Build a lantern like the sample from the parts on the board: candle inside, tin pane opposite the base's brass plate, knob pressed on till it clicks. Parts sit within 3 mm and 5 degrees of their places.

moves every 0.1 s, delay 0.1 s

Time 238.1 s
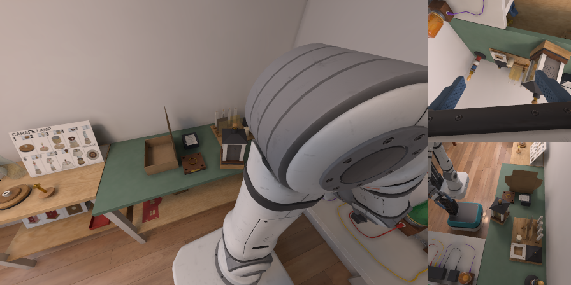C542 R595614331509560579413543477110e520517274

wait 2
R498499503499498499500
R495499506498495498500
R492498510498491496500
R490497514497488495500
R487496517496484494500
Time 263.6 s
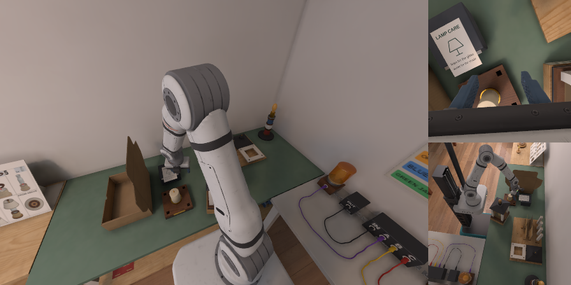C542 R456660369500597523600500500062e491528309

R513493546499520500500
R512493546499520500500
R512494546499520500500
R513494546499520500500
R513494546499520501500
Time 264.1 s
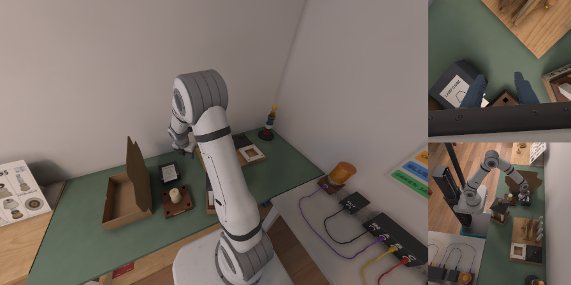C542 R462656392507598519594500465046e492534321

R512494545499520501500
R512494545499520501500
R512494545499520501500
R512494546499520501500
R511494545499520501500
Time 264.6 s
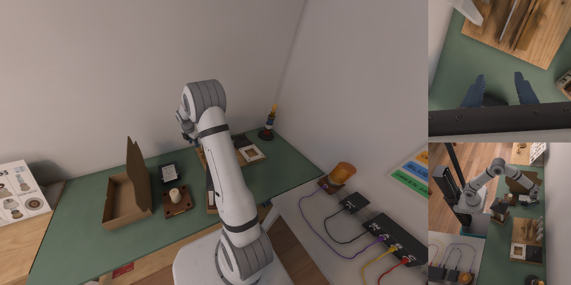C542 R469653416511598513576500435046e493543335

R511494545500520501500
R511494545500520501500
R512494544500519501500
R510496538500517501500
R507497528500512501500
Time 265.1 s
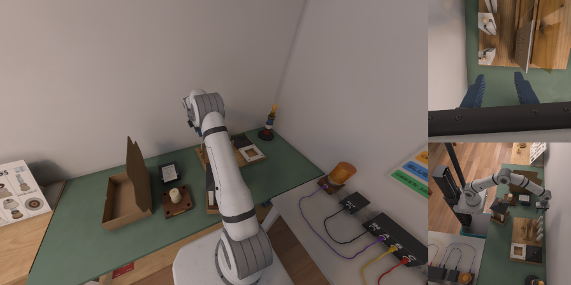C542 R474650438513599507548500413046e494557350

R504498516500507501500
R502498507500503500500
hold
hold
hold
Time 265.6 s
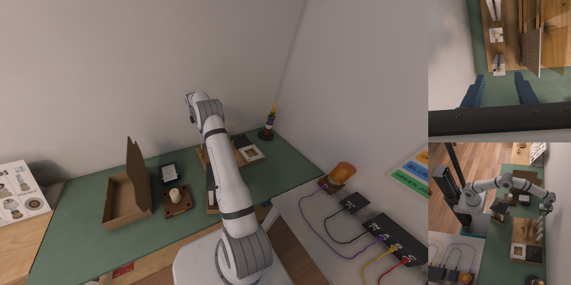C542 R476650444513599506540500408046e495565356

R501509501
R503519502501500500500
R504529502
R504530502
R504527501
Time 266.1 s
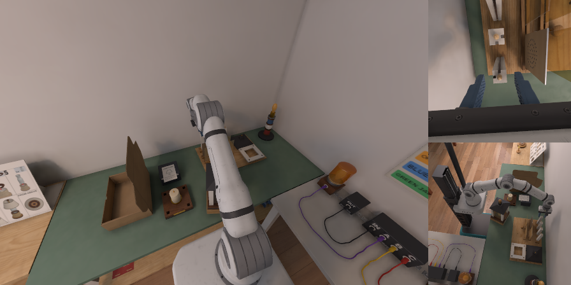C542 R477658445514599506540500408046e494567357

R503522501
R503516501
R502512501
R501507501
R500502500
